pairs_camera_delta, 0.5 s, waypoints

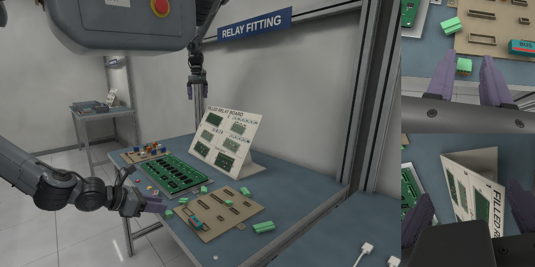R -15 -213 1221, 4 96 27, 82 -19 55, 94. L -129 226 667, 76 33 56, 52 21 -83, 31. Base. Camera 443, -4 -96 -28

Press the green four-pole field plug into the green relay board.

R: position x=-1 y=-2 z=-4 | L: position x=+1 y=+9 z=+4
